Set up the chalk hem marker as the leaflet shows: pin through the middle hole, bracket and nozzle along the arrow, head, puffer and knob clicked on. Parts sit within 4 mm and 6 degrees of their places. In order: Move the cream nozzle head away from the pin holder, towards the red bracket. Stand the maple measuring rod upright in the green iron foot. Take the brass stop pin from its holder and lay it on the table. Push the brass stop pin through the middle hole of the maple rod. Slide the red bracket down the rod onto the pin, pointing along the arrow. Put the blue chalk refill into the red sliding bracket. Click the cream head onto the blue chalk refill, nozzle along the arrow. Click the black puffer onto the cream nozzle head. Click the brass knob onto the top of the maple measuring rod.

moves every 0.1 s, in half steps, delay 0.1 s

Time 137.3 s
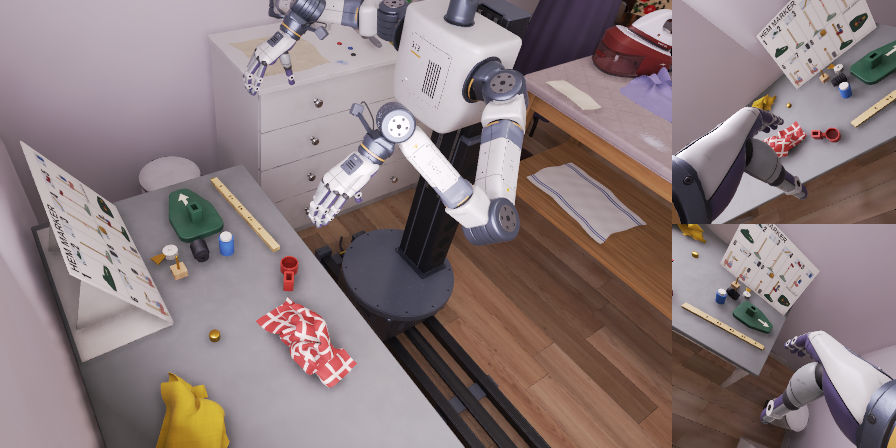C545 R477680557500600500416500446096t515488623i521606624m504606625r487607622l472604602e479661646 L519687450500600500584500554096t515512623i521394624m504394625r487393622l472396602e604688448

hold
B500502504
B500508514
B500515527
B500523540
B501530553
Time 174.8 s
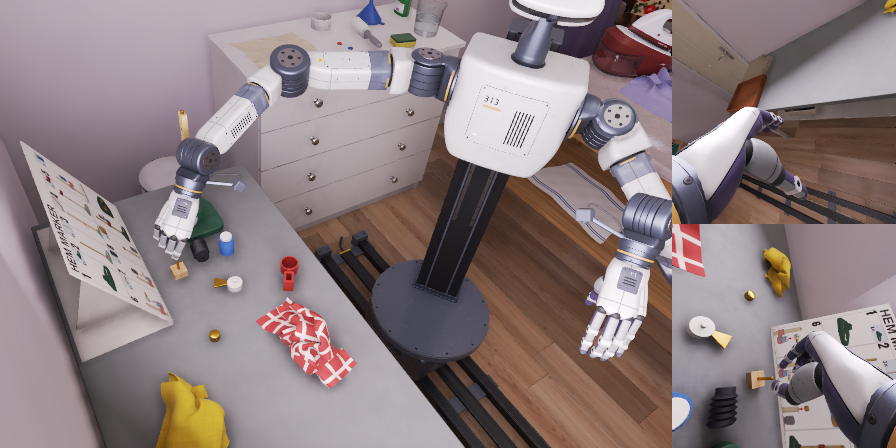C545 R433724446474597502492500400011t515528624i516565625m507543574r490540566l478539559e489656535 L636687383500600500538500592096t515512623i521394624m504394625r487393622l472396602e707688430

hold
R498508500
R496518502500502500500
R494530501
R494536501t500506500i500496500
R494530499
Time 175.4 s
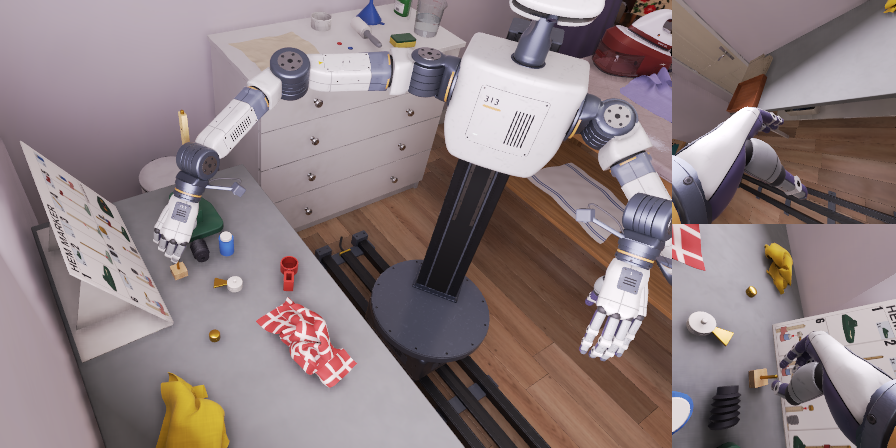C545 R432729446474597502491500400011t515528624i516565625m507543574r490540566l478539559e489658534 L636687383500600500538500592096t515512623i521394624m504394625r487393622l472396602e707688430

R496518500500498500500t500506500i500495500
Rt500505500i500495500
Rt500504500i500495500
R500500500t500505500i501495500
Rt500505500i501495500
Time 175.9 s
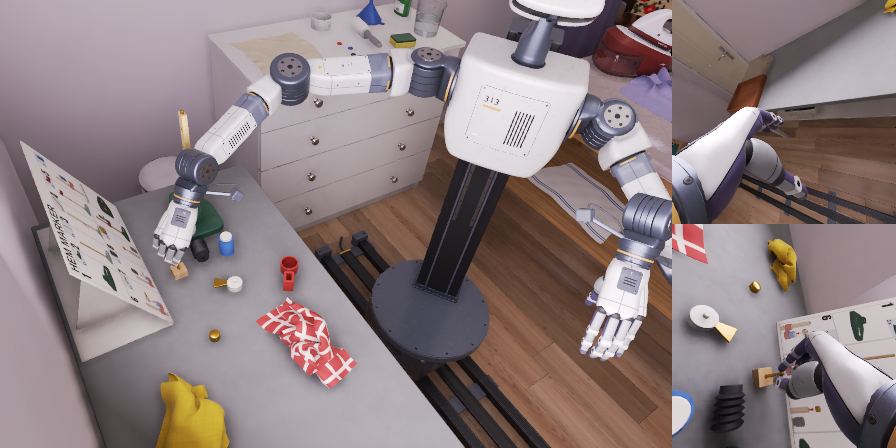C545 R431732446474597502492500400000t515536625i516558626m507543574r490540566l478539559e489661532 L636687383500600500538500592096t515512623i521394624m504394625r487393622l472396602e707688430

Rt500505500i501495500
Rt500503499i500496499
Rt501507497i501492497m500500498r500500498l501500498
Rt501512495i502488495m500500497r500500497
Ri502489495m500500497l501501497
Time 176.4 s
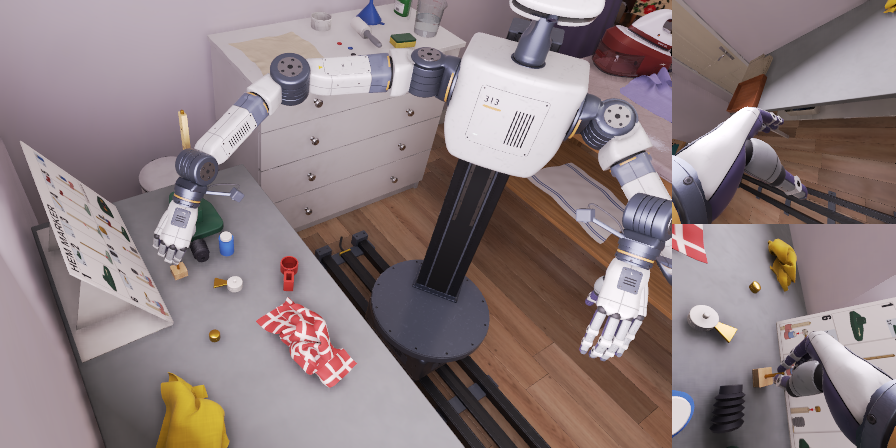C545 R431732446474597502492500400000t515539625i516555626m507543573r490540565l479539558e489661532 L636687383500600500538500592096t515512623i521394624m504394625r487393622l472396602e707688430

Rt501513496i502488496m500500497r500500497
Rm500500497r500500497l501500498
R500494500i502488496m500500497r500500497l500500498
R500486500
R502474502t502512496m500500497r500500497l500500498
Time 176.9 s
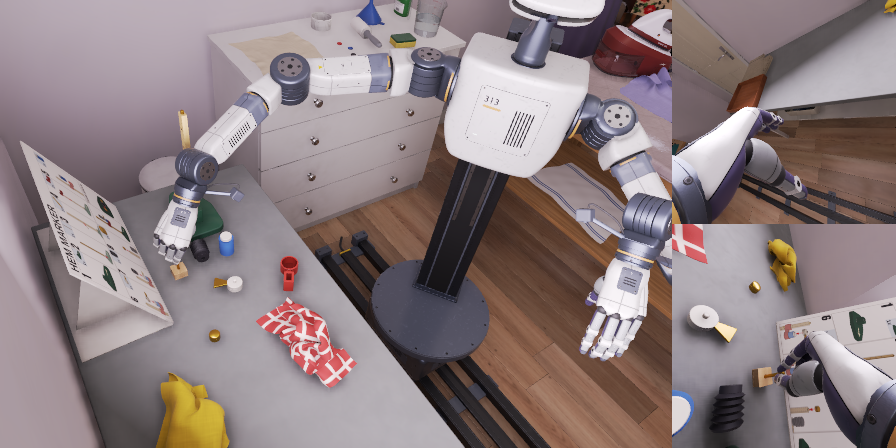C545 R431731446474597502492500400000t515540624i516555626m507543568r490540561l479540555e489660532 L636687383500600500538500592096t515512623i521394624m504394625r487393622l472396602e707688430

R506464503500498504500
R513456512499496510500m500500497r500501497l500501498
R520456521498492516500e493468556
R528460532497488524500m500501498l500501498e499470574
R538466539496486532500m500501498r499501499
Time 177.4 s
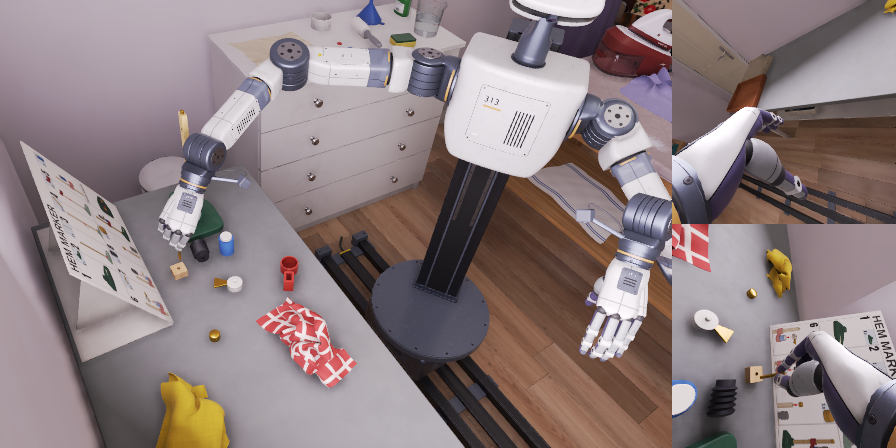C545 R433723449468595501495499400000t515539625i516555626m507544565r490541557l479541552e488655540 L636687383500600500538500592096t515512623i521394624m504394625r487393622l472396602e707688430

R543468544496484536500
R545468544496482536500
R543470544496482536500r500502499l500501500
R541470545496482536500
R539472545496484536500
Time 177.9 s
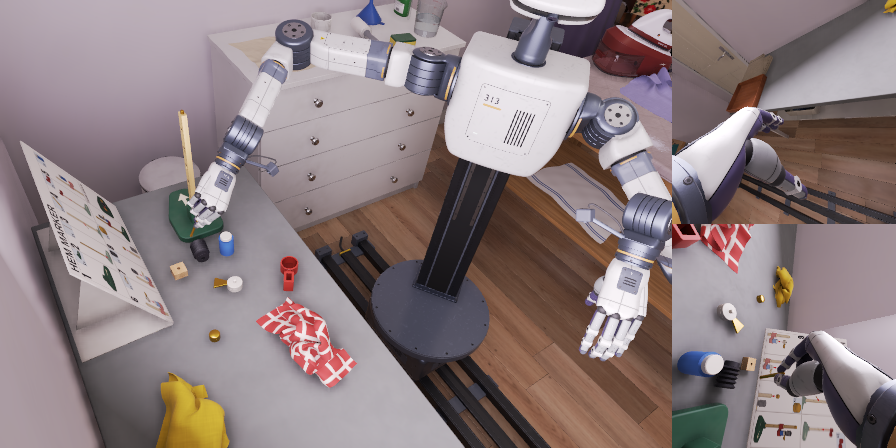C545 R444712460439578489512495401000t515539625i516555626m507545563r490543556l478542551e490653563 L636687383500600500538500592096t515512623i521394624m504394625r487393622l472396602e708688430

R539472547496484536500e527516574
R539470547495482538500e533518577
R536470549495482538500e537522575
R536472549496482536500
R534474550496484536500
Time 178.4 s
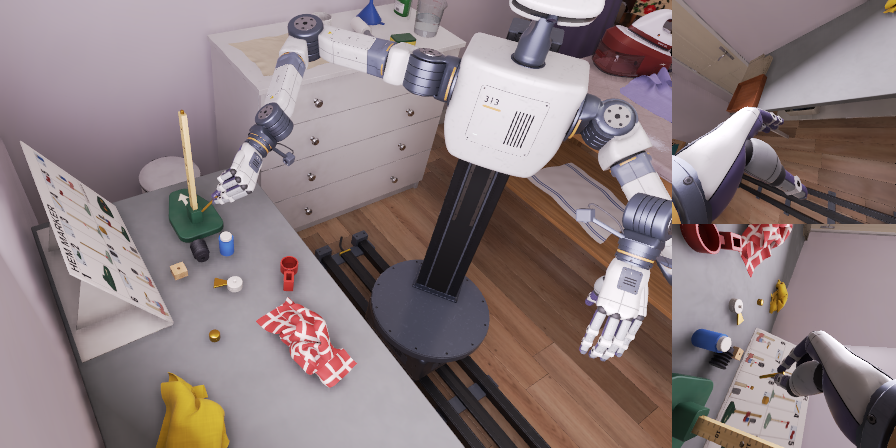C545 R453704472419554475528498404000t515539625i516555626m507545563r490543556l478542551e497657584 L636687383500600500538500592096t515512623i521394624m504394625r487393622l472396602e707688430

R532476552498484536500
R528476554495482538500
R525478555495482538500
R521480559496482536500
R511486560496482536500
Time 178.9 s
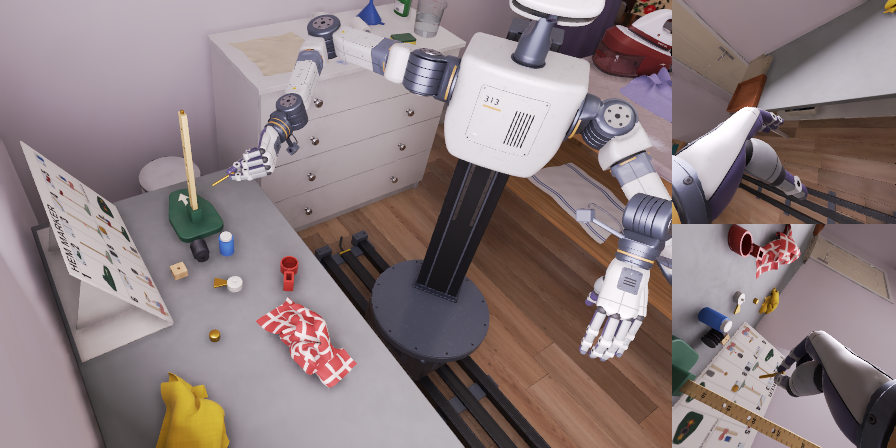C545 R460697484411527462541505409000t515539625i516555626m507545563r490543556l478542551e511664602 L636687383500600500538500592096t515512623i521394624m504394625r487393622l472396602e707688430

R499492558495484538500
R486504553495484538500
R472516547496482536500
R461526536496484534500
R455530525496486532500
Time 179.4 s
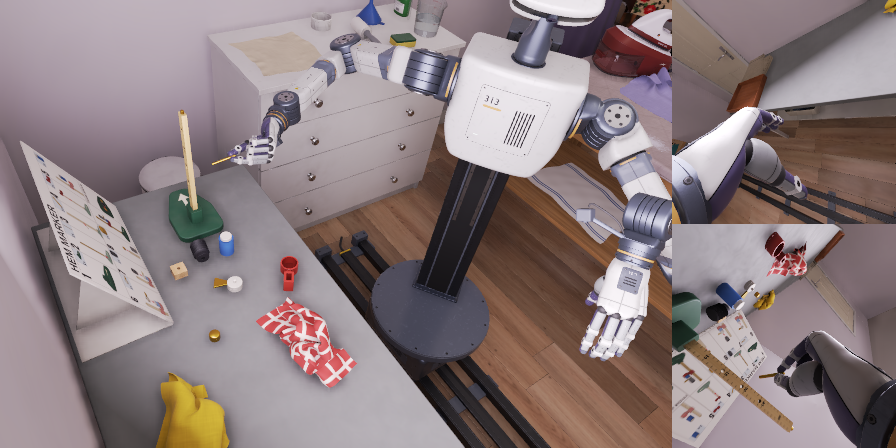C545 R458696499416493447551518416000t515539625i516555626m507545563r490543556l478542551e529680613 L636687383500600500538500592096t515512623i521394624m504394625r487393622l472396602e707688430

R456528511497488526500
R462520501498490518500
R470510494499494512500
R481504494
R489500495
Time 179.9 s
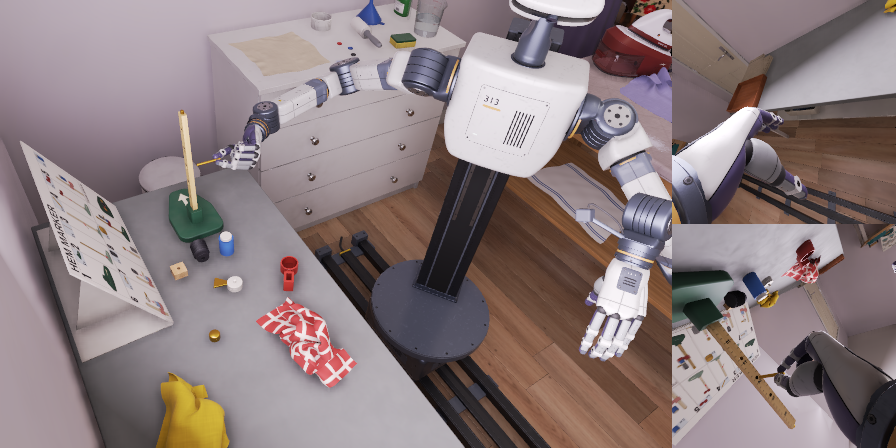C545 R449700500423477440554526420000t515539625i516555626m507545563r490543556l478542551e531695606 L636687383500600500538500592096t515512623i521394624m504394625r487393622l472396602e707688430

R495500495
R496500498
hold
hold
hold
hold
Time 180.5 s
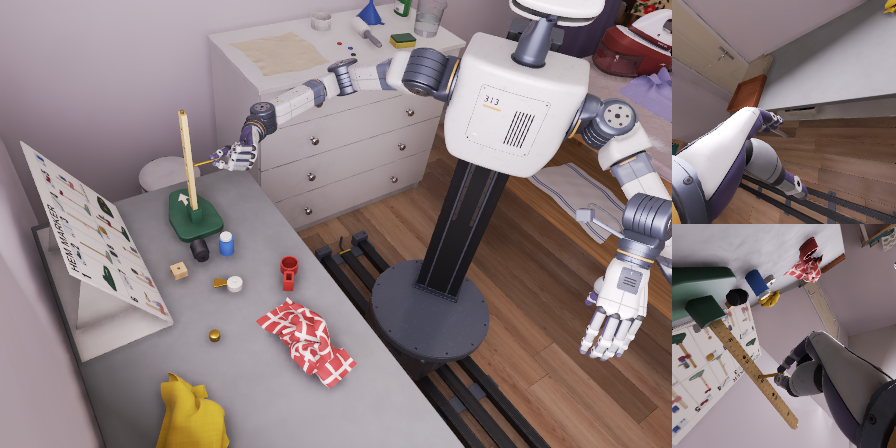C545 R447700499423477440554526420000t515539625i516555626m507545563r490543556l478542551e529695605 L636687383500600500538500592096t515512623i521394624m504394625r487393622l472396602e707688430

R509500505t502506498i501494498
R519500510t501500500i500499500
R540500519t500498500i500502500
R557498527t499496500i499504500
R572500535t499490499i499510499m500500502r500499502l500499501
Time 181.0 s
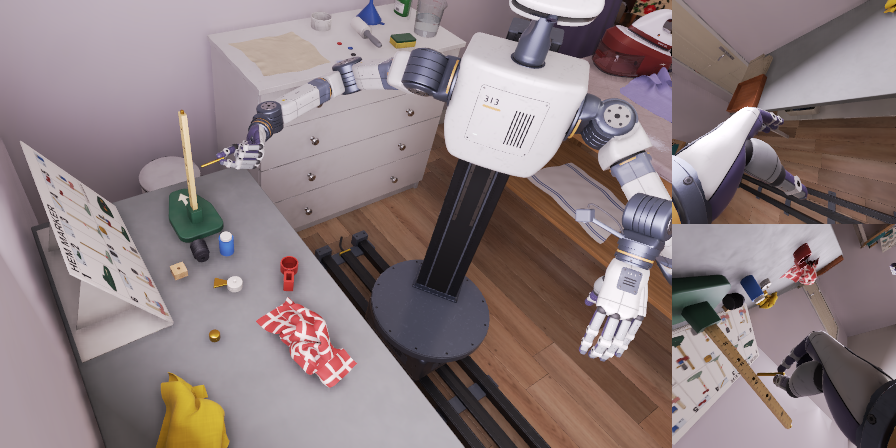C545 R453700502423477440554526420000t516537625i516557626m507545563r490543556l478542551e533695607 L636687383500600500538500592096t515512623i521394624m504394625r487393622l472396602e707688430

R582500538t500478499i499522499m500497504r500500504l501498505e573484545
R578500538t500474500i499525500m500499507r500499504l500499503e567472544
R567500532t500481500i500518500m500500504r500497504l501498504e548456540
R546500522m499501506r500497504l501498503e526454531
R529500514m499500505r500499504e512462520
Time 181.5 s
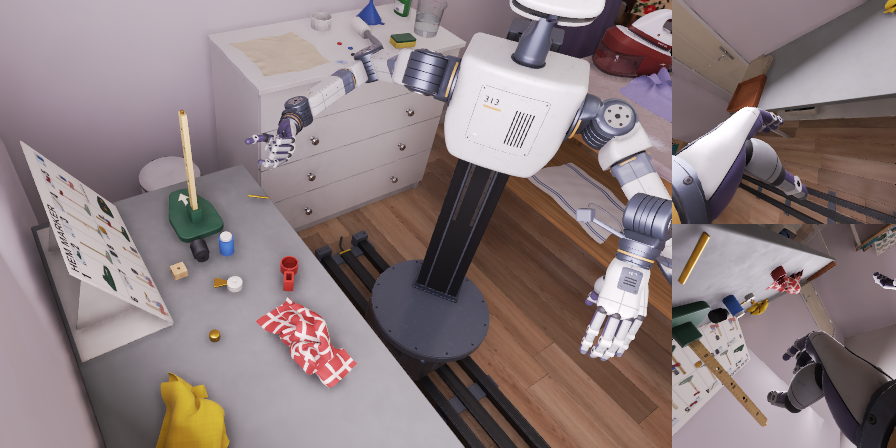C545 R471700511423477440554526420036t515512625i515582626m507543569r490542560l478540555e549689618 L636687383500600500538500592096t515512623i521394624m504394625r487393622l472396602e707688430

Rr500501503l500500502e503480508
Rr500500502
Rr500500502l500500501
R500500500l500500501
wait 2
B498496496
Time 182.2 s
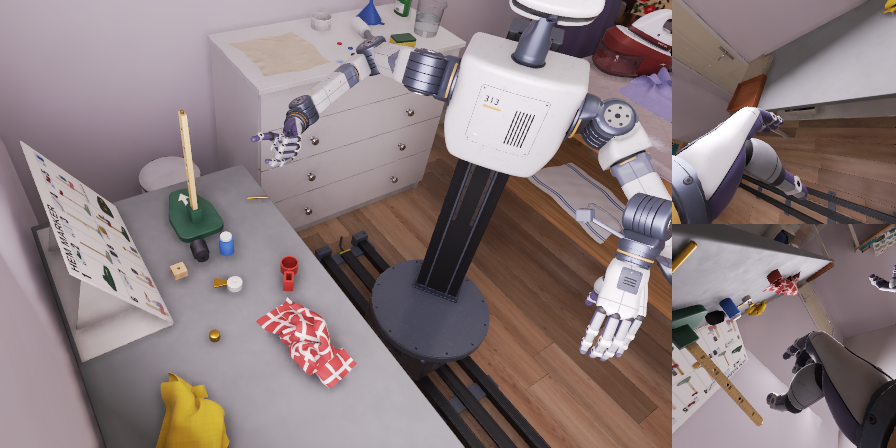C545 R475700512423477440554526420040t515509624i515584625m506543574r490540566l478539559e551684621 L636687383500600500538500592096t515512623i521394624m504394625r487393622l472396602e707688430

B491487486
B482474473
B474462461
B471456455
B475456456
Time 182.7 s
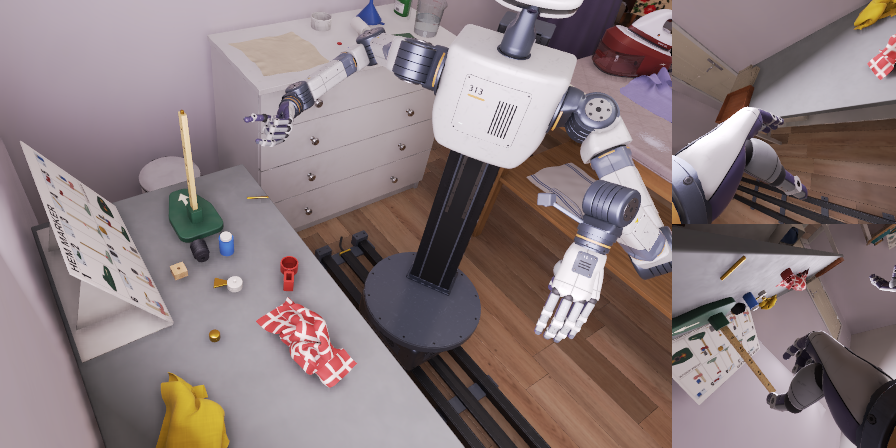C545 R467700533419477446548526417040t515509624i515584625m506543574r490540566l478539559e551684636 L620687392500600501545500589096t515512623i521394624m504394625r487393622l472396602e693688435

B480462463
B487475476
B495490490
hold
hold
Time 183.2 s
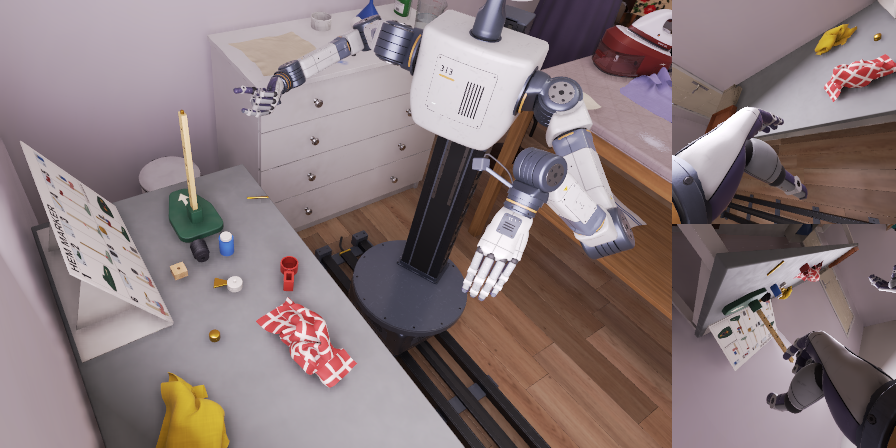C545 R455701568414477455539525412040t515509624i515584625m506543574r490540566l478539559e550684660 L591686411500600500554500584096t515512623i521394624m504394625r487393622l472396602e669688444

hold
hold
hold
hold
hold
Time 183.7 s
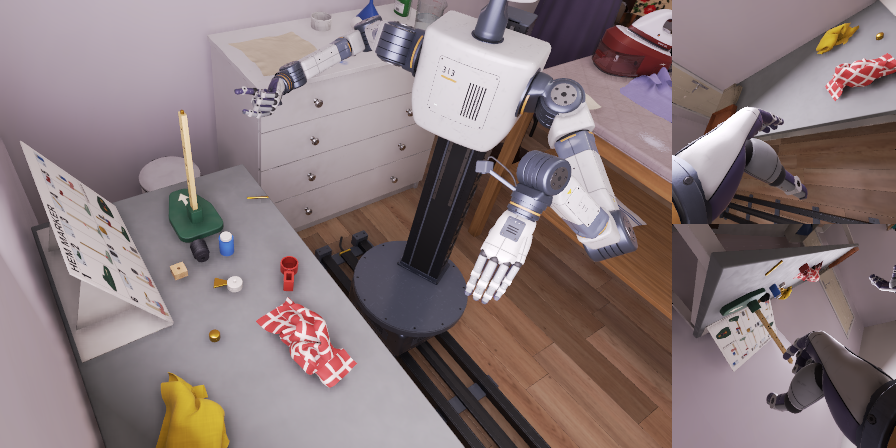C545 R456700567414477455539526412040t515509624i515584625m506543574r490540566l478539559e551684659 L592687410500600500554500584096t515512623i521394624m504394625r487393622l472396602e670688443

hold
hold
hold
Rt500499500i500502500
Rt500494501i500507501
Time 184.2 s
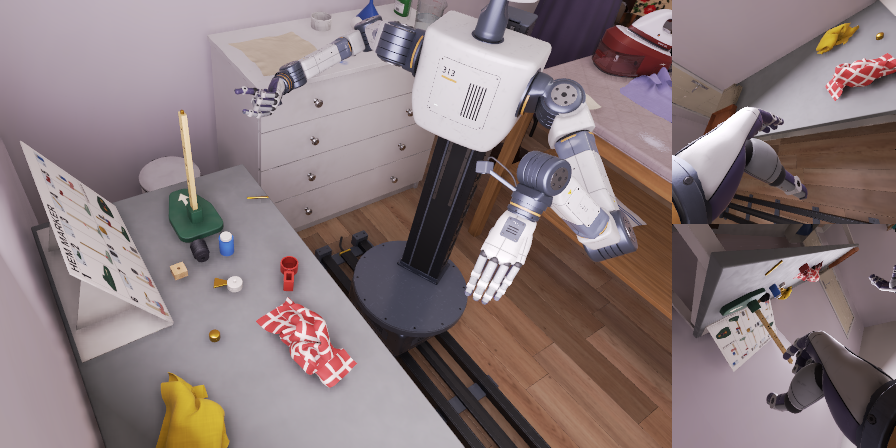C545 R456700567414477455539526412040t515509624i515584625m506543574r490540566l478539559e550684659 L592687410500600500554500584096t515512623i521394624m504394625r487393622l472396602e670688443

Rt500487501i500515500
Rt500482499i500517498
Rt500485498i500513498
Ri500507498
hold
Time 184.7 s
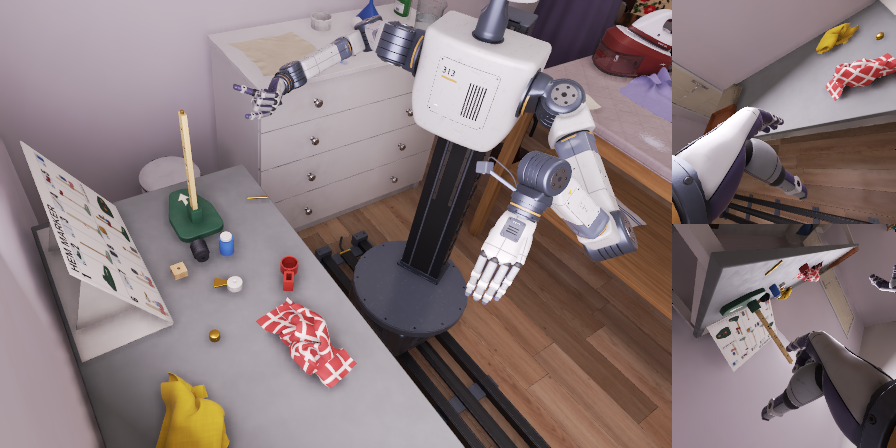C545 R456700567414477455539526412069t515490624i515604624m506543574r490540566l478539559e550684659 L592687410500600500554500584096t515512623i521394624m504394625r487393622l472396602e670688443

hold
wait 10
Rt500502501i500498501
R498494502500500496500t500516501i500483499
R494484501501502492500i500483498
R488470501504504482500i500487495
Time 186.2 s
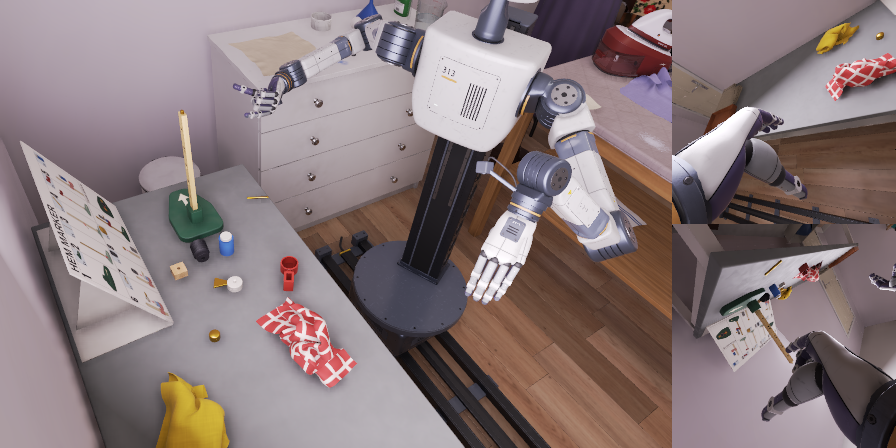C545 R456699567413479455539525412059t515495624i515594625m506543574r490540566l478539559e550683660 L592687410500600500554500584096t515512623i521394624m504394625r487393622l472396602e670688443

R484458498505506474500i501487484
R483450490506508466500i501488486
R482450482507508463500t500499497i501490489
R484464470509508461500t500505494i501491497
R489482460509508463500t501511486i501495500
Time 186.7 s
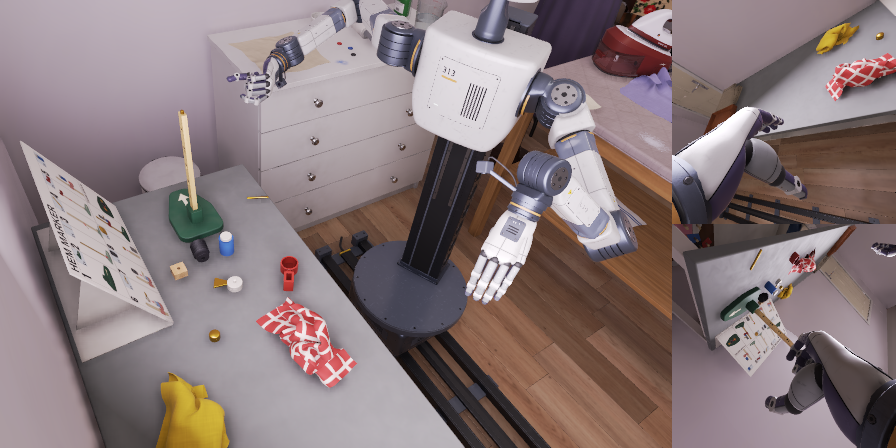C545 R452690565409502459540520411040t515504624i516576608m506543574r490540566l478539559e540662663 L592687410500600500554500584096t515512623i521394624m504394625r487393622l472396602e670688443

R496504451507510463500t501511484i501495500
R502520450507510463500t501508488i501495500
R506532448509510463500t500508494
R508538451509508463500t501510498i500497500
R510542451507508461500t500501499i500499499
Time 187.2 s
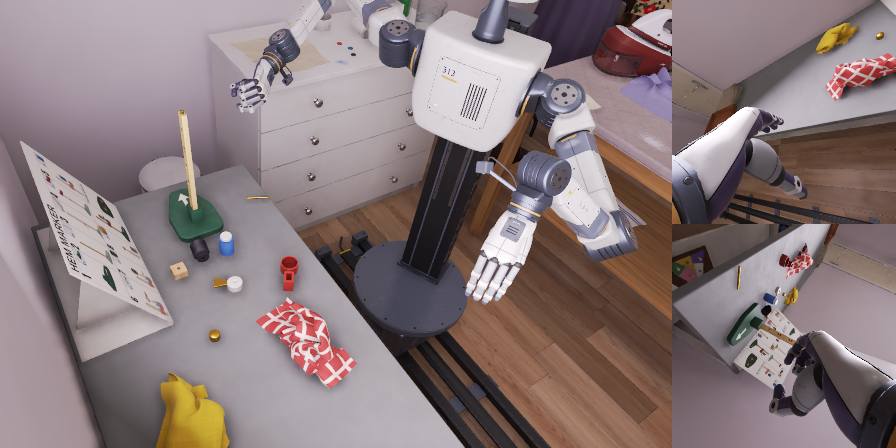C545 R451694552413539469538513409019t516520607i518566608m506543574r490540566l478539559e522640656 L592687410500600500554500584096t515512623i521394624m504394625r487393622l472396602e670688443

R512542455507508461500t500501499i500496498m500500498r500500498l501501499
R511542457509508463500t500502500i500499500m500500501r500500501l501500501
R511544457509508463500i500500501r500500501
R511546457509510461500t501504500r500500501l500500501
R509546459509510461500t500501500i500499500m500501500e442476427
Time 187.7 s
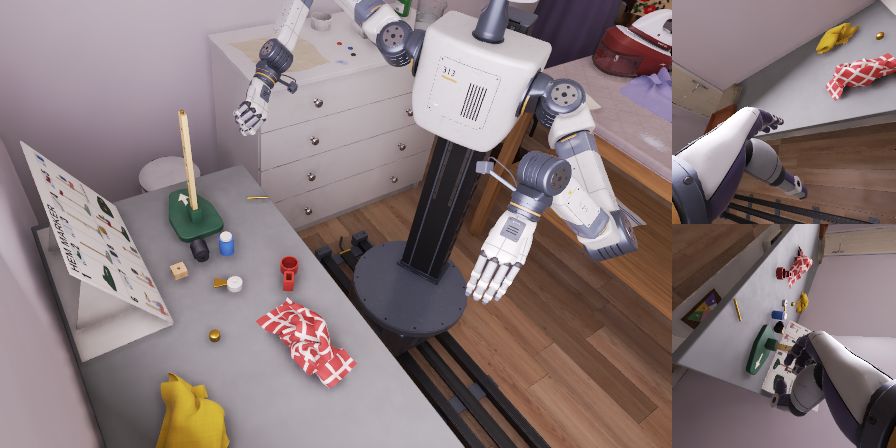C545 R454705542428566478535507407013t517525606i518565607m506543574r490540566l479539560e504629640 L592687410500600500554500584096t515512623i521394624m504394625r487393622l472396602e670688443

R511544461506508465500t500503499i500496498m500501498r500500498l500501498e450482431
R510540467506506468500t500502500i500501500m500501500r500499500l500500499e458480432
R510536471506506470500m500500501r500500501l500500501e464482435
R508532471503506474500i500502501r500500501l500500501e469508456
R507532473503506474500e473546487
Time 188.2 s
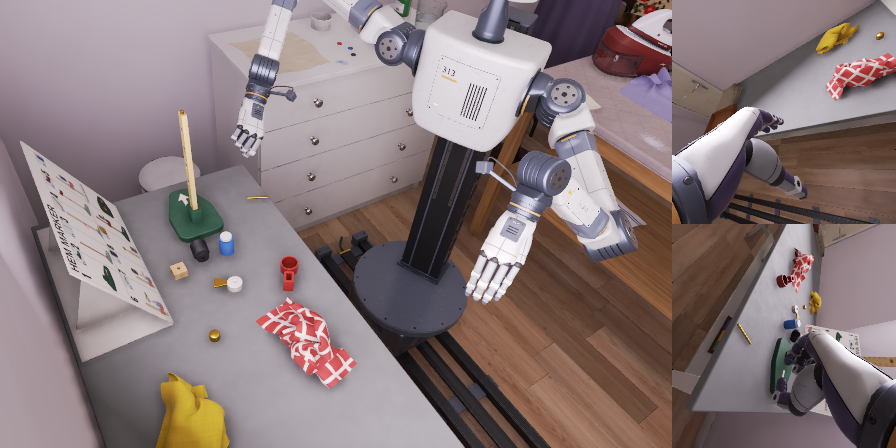C545 R458718532453587488529503404011t517529606i518566608m506544574r490540566l479539559e491623622 L592687410500600500554500584096t515512623i521394624m504394625r487393622l472396602e670688443

R507534473505506472500
R510540467506506468500
R511546463506506465500
R508546467506508465500e495688509
R506544470506510468500e507684493
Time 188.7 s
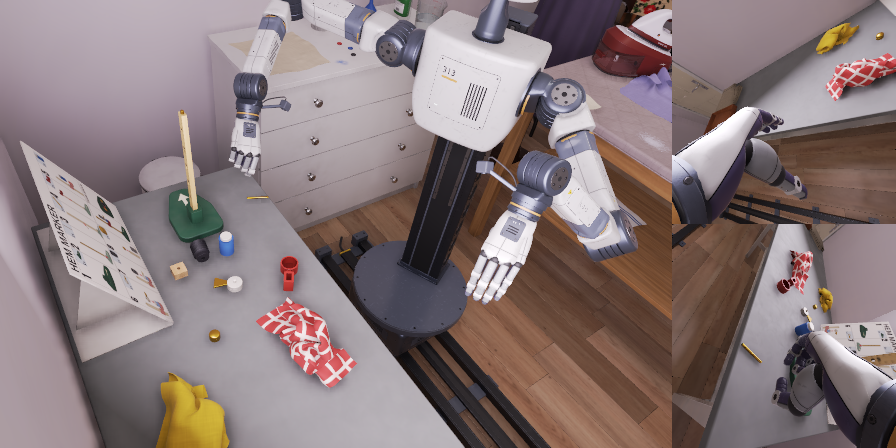C545 R461729524478597495525500403011t517529606i518566608m506544575r490540566l479539560e485647622 L592687410500600500554500584096t515512623i521394624m504394625r487393622l472396602e670688443

R508542471505508472500e508640471
R509544473507506475500
R507536479504502482500
R504526486503502490500
R502514496500502496500
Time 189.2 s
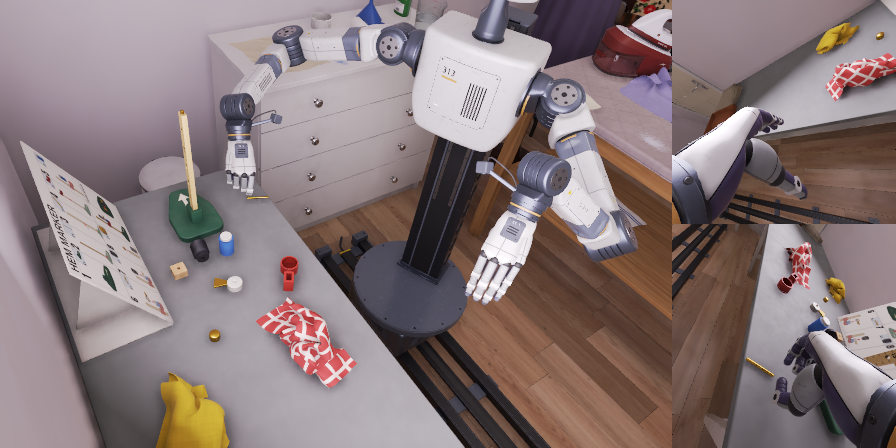C545 R463739518500600500519500402011t517529606i518566608m506544575r490540566l479539560e486680616 L592687410500600500554500584096t515512623i521394624m504394625r487393622l472396602e670688443

R502504500500500498500
hold
hold
hold
R500510498500502500500
R502520498500504502500
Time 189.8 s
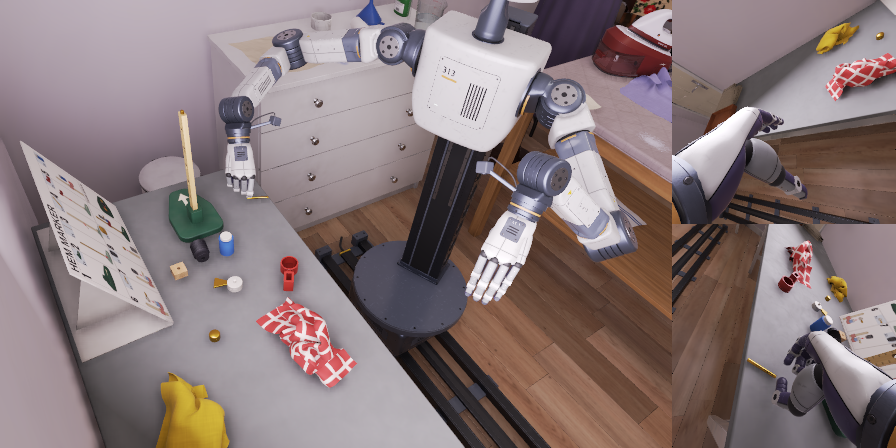C545 R464740517501600500519500402011t517529606i518566608m506544575r490540566l479539560e486682615 L592687410500600500554500584096t515512623i521394624m504394625r487393622l472396602e670688443

R502534498
R502538498t500505500i500495500
R502532500
R502518500i500495500
R500510500i501495500
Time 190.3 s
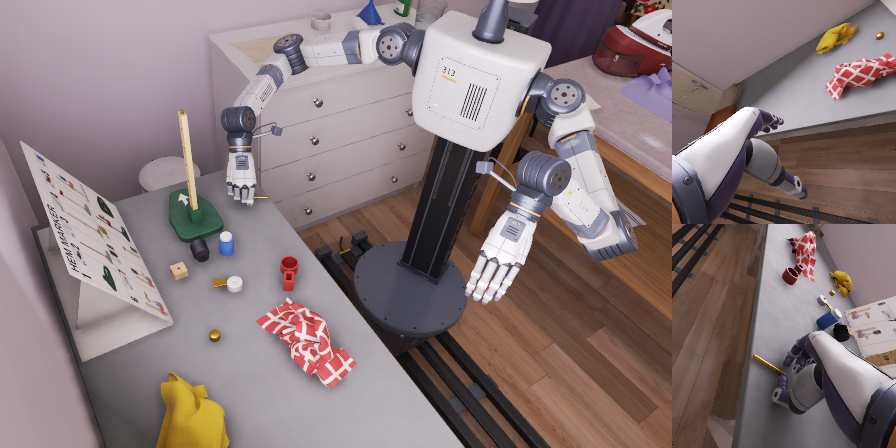C545 R464748517500600500517500402005t517533606i518562608m506543574r490540566l479539560e488686614 L592687410500600500554500584096t515512623i521394624m504394625r487393622l472396602e670688443

R500504500i501495500
Rt500501500i500495500
Rt500503500i500495500
Ri500495500
Rt501503500i501495500
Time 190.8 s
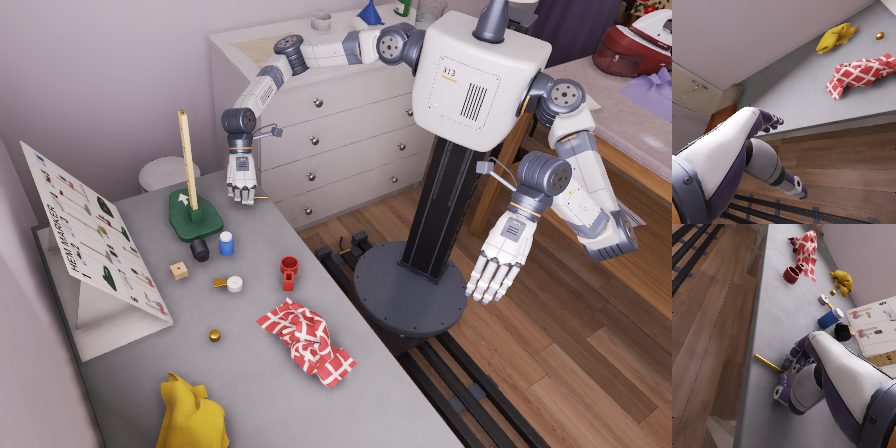C545 R464749517500600500517500402000t517535606i519555608m506543574r490540566l479539560e488687614 L592687410500600500554500584096t515512623i521394624m504394625r487393622l472396602e670688443

Rt500503500
Rt500499500i500499500
Rt500501498i500498498m500500498r500500498l500500499
Rt501502497i501497497m500500497r500500497l501500497
Rt501504498i501496498m500500497r500500497
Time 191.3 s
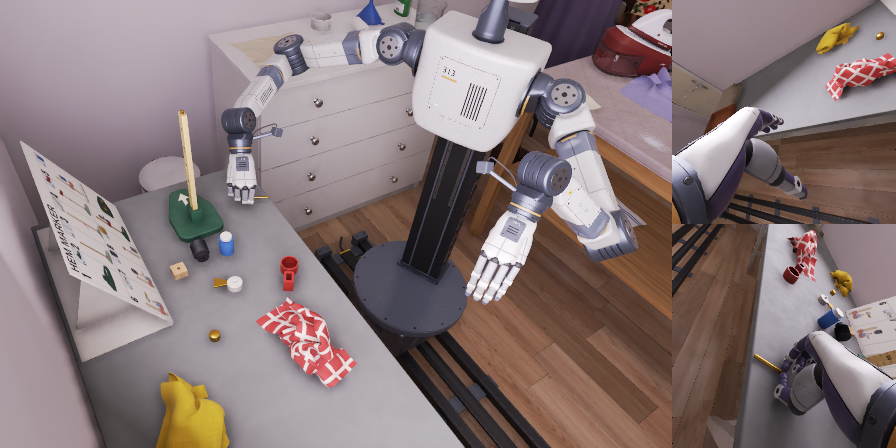C545 R464749517500600500517500402000t517536606i519553608m506543574r490540566l478539559e488687614 L592687410500600500554500584096t515512623i521394624m504394625r487393622l472396602e670688443

R500496500m500500497r500500497
R500490500m500500497r500500497l500500498
R500484500m500500497r500500497l500500498
R500482500m500500497r500500497l500500498
R500482500m500500497l500501498
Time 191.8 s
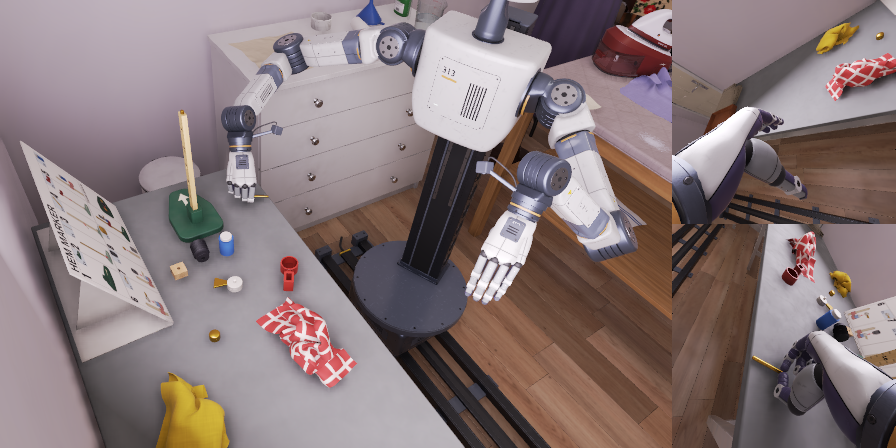C545 R464747517500600500517500402000t518536606i520552608m506544569r490540561l479539555e488686615 L592687410500600500554500584096t515512623i521394624m504394625r487393622l472396602e670688443

R500484500
R498478498500504498500m500501498r500501498l500501498
R497472496503510494500
R495470495503518490500
R493472493504524486500m500500499r499501499
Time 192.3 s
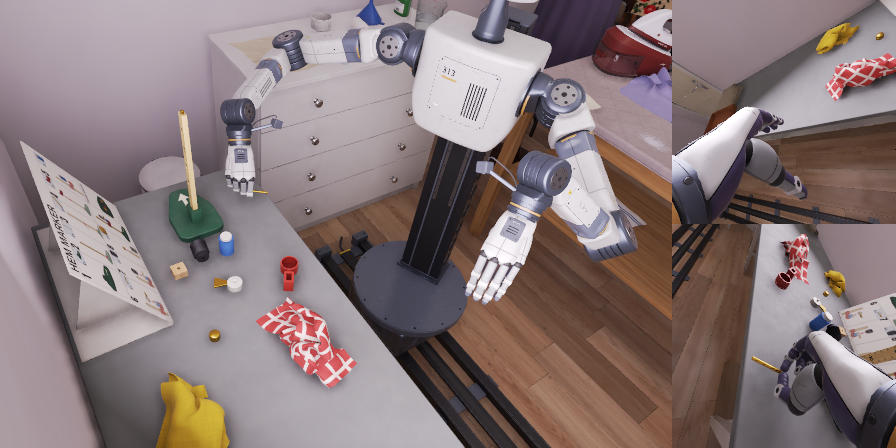C545 R464741517503600501513501401000t518536606i520552608m506545565r490541558l478541552e487683615 L592687410500600500554500584096t515512623i521394624m504394625r487393622l472396602e670688443

R491476491506530485500
R491480491508532483500
R491482491508534481500
R489482491506534481500
R491482491506534481500
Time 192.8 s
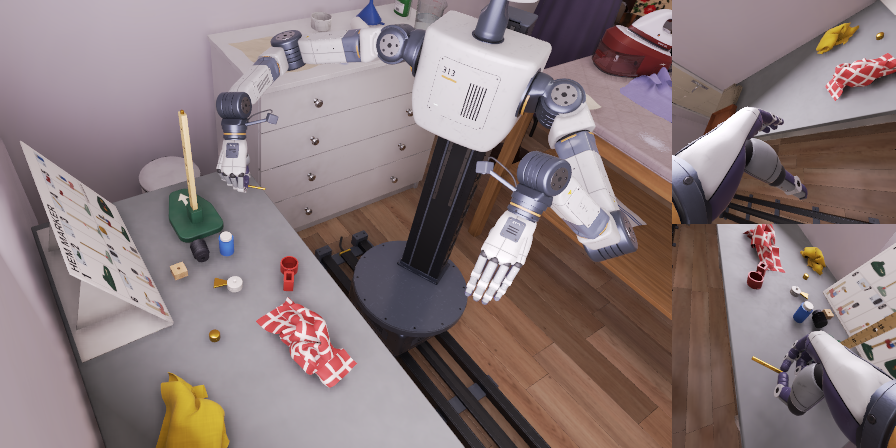C545 R462735515519598504486507401000t518536606i520552608m506544564r490542557l478541552e485682613 L592687410500600500554500584096t515512623i521394624m504394625r487393622l472396602e670688443

R491480493506534483500
R491480493508534483500
R489480493508534483500
R489482491506534481500
R491484493506534481500
